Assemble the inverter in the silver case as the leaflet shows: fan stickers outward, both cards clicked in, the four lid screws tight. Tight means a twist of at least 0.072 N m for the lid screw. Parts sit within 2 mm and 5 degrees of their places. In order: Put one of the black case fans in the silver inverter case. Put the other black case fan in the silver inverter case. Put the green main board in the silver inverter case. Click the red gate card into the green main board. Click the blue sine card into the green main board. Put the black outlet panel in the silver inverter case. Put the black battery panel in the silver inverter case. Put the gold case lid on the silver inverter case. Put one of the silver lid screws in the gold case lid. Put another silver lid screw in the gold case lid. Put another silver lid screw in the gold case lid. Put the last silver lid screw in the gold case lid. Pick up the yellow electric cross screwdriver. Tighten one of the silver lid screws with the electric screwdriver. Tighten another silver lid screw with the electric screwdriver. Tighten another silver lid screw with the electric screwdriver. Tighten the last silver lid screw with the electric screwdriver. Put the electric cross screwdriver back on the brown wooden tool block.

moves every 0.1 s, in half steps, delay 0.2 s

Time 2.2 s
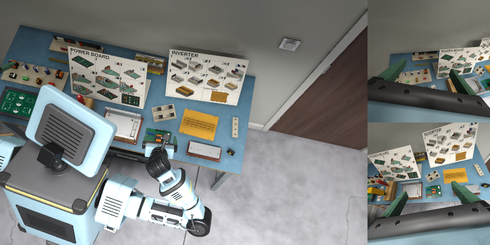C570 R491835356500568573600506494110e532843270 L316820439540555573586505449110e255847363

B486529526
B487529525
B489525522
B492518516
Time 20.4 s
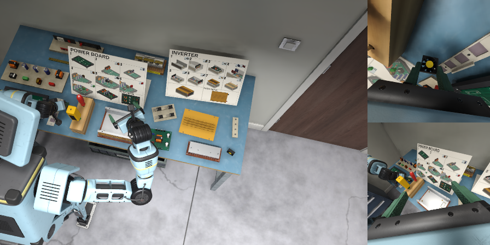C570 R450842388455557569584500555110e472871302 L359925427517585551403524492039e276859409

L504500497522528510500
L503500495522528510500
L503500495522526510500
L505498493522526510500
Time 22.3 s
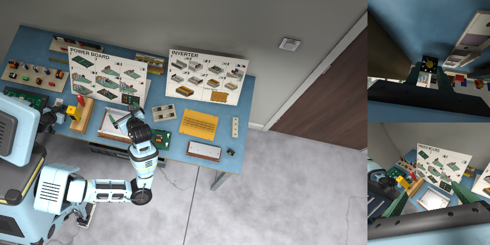C570 R450842388455557569584500555110e472871302 L361928425528567569408500538039e280856409

hold
hold
hold
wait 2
L500506502
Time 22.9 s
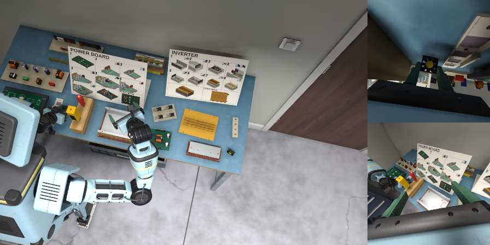C570 R450842388455557569584500555110e472871302 L361928425528566569408500538039e281857409

L500502502
hold
L500502500500500500517
hold
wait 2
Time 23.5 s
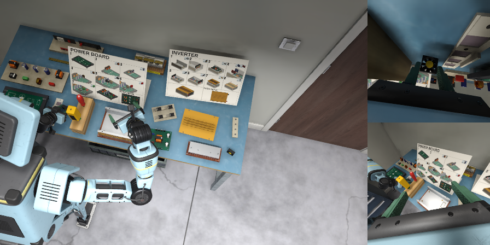C570 R450842388455557569584500555110e472871302 L361928425528567569408499538055e281857409

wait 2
L500486500
L500470500
L500446500496498501500
L497434496492494501480
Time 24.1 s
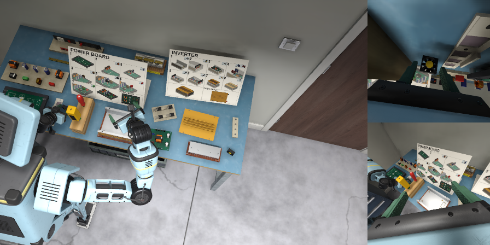C570 R450842388455557569584500555110e472871302 L361926425528567569408500538056e280854410

L489448486487486504500
L482478468479478506500
L478494455475474506500
L475502447475474506500
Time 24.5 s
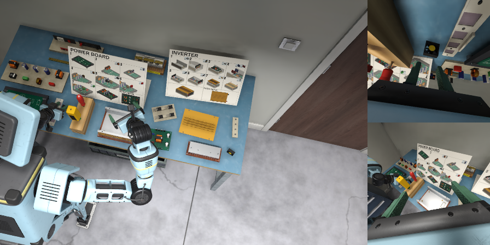C570 R450842388455557569584500555110e472871302 L360915422522573565405501531036e279848410

L474504444474474504500
L474504442474474504500
L474504442472476503500
L474504444472476503500
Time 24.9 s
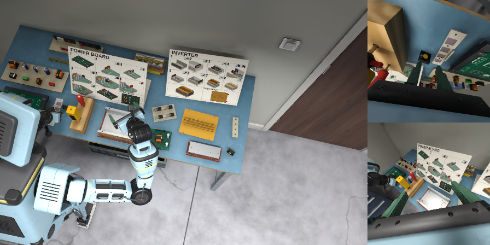C570 R450842388455557569584500555110e472871302 L355915411508585552401502511036e281850410

L474504444474474500500
L476502441473474498500
L478502441473474498500
L478502443473476496500
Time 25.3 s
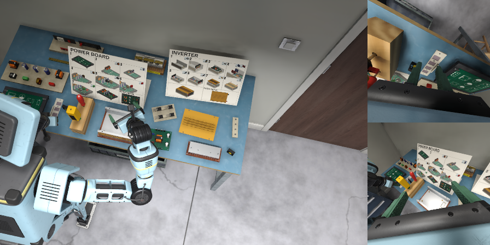C570 R450842388455557569584500555110e472871302 L349916398499594535400502492036e279854410

L481502450473476494500
L485502458475474494500
L491502471475474494500
L498500488474476492500
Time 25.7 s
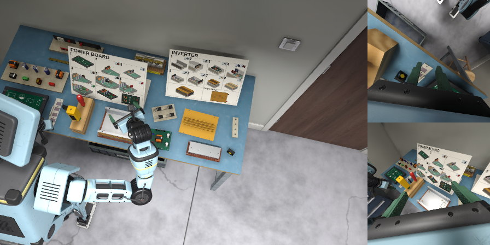C570 R450842388455557569584500555110e472871302 L345916386498599514404502473036e275859409

L505500505476476488500
L512500520476474488500
L518500533475474486500
L522500545477476486500
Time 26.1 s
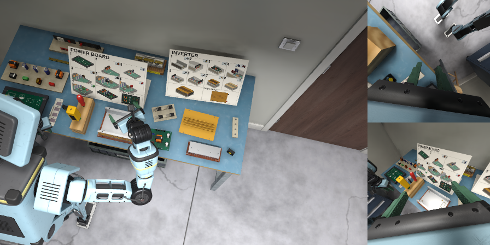C570 R450842388455557569584500555110e472871302 L345916385504600496411502455036e267864409

L522500549479476485500
L524498549479474485500
L524498549479474483500
L525496551481476481500
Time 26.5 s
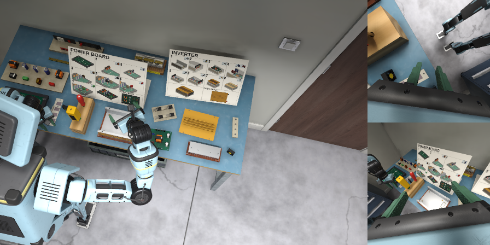C570 R450842388455557569584500555110e472871302 L349916394517597481421502438036e262868407

L525498553483476481500
L527496552484474480500
L527496552484474478500
L525496553484474476500
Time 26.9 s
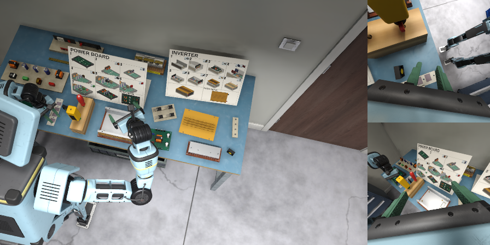C570 R450842388455557569584500555110e472871302 L355915406535589472435501424036e260872406

L525496553486476476500
L525496553486476478500
L525496551486476480500
L522496545489478482500
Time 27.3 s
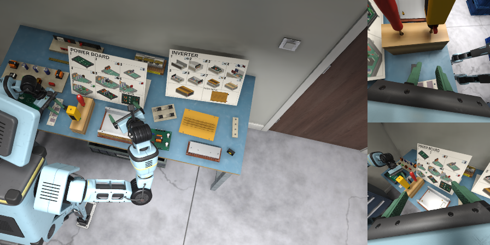C570 R450842388455557569584500555110e472871302 L360914417555578470451502413036e259877403

L513498528494486487500
hold
hold
hold
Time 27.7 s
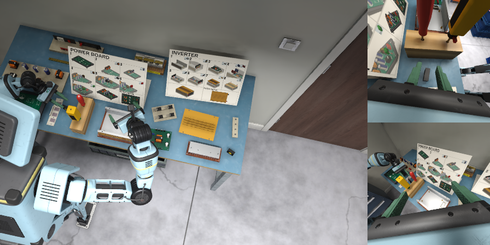C570 R450842388455557569584500555110e472871302 L364914425567569473462500407036e259880402

hold
L497524494
L495548493500502502500
L495552495
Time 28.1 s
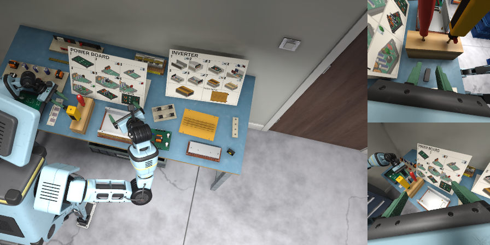C570 R450842388455557569584500555110e472871302 L363916425567569473462500407036e259881402

L500538498
L500530498
L500520500
L500512500
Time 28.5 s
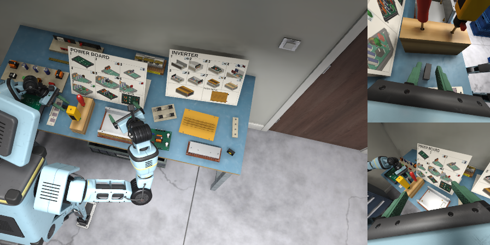C570 R450842388455557569584500555110e472871302 L363926424566570472462500408036e260884400

hold
hold
hold
L500500500500500500464
hold
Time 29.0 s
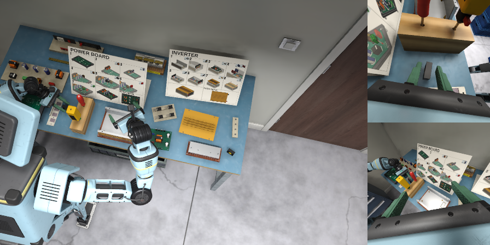C570 R450842388455557569584500555110e472871302 L363927424566570473462500408036e260885400

hold
hold
hold
hold
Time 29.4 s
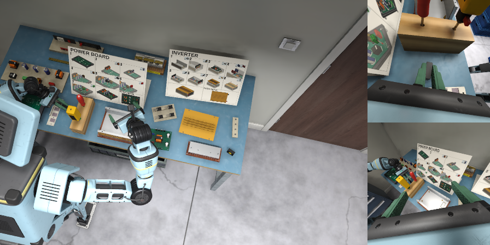C570 R450842388455557569584500555110e472871302 L363927424566570473462500408014e260885400

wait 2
L500488500e499488504
L500470500e495480509
L501444504
L502422510
L504404522
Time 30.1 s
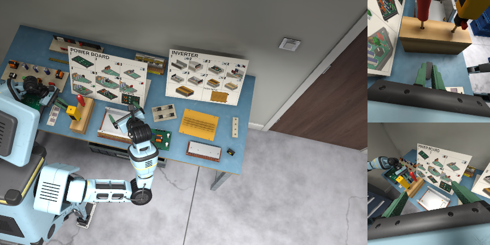C570 R450842388455557569584500555110e472871302 L363922424566570473462500408014e259881401

L508402535
L511402543
L512402545
L510400545
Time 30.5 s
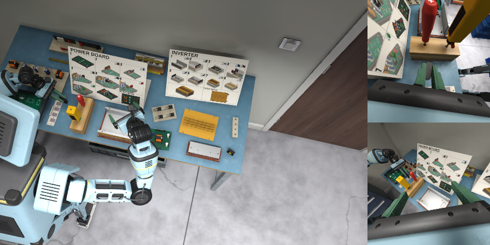C570 R450842388455557569584500555110e472871302 L364902430566570473462500408014e263871406

L510404545
L509412541
L508428533
L506450523
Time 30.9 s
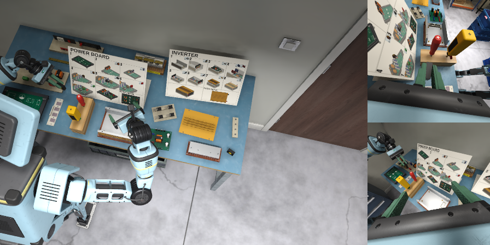C570 R450842388455557569584500555110e472871302 L366880440566570472461500408014e271858410

L502478510
L500496502
hold
hold
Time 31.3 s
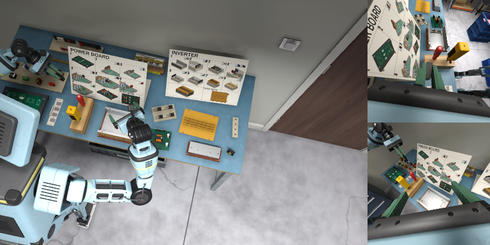C570 R450842388455557569584500555110e472871302 L367871443566570472461500408014e274853410

hold
B500498500
B500496500
B500495500
B499494500
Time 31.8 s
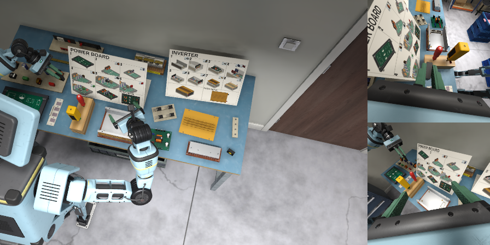C570 R450842388455557569584500555110e473871302 L367872443566570472462500408014e275853410

B499492500
B499490500
B499488500
B499487500
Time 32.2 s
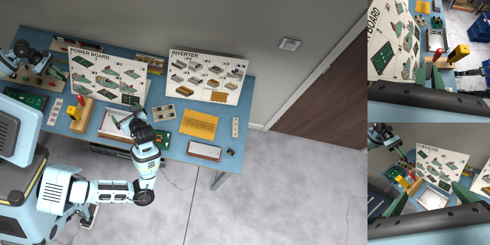C570 R454842387455557569584500555110e476871301 L371872442566570472461500408014e278853409

B499485500
B499484500
B499482500
B499480500
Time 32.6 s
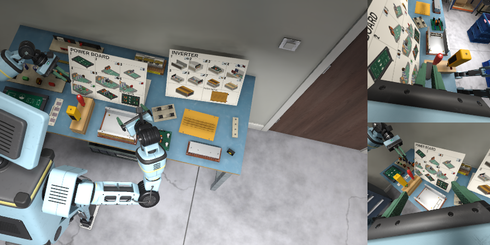C570 R460842385455557569584500555110e482871299 L377872440566570472461500408014e284853407

B499479500
B498478501
B498477501
B498475500
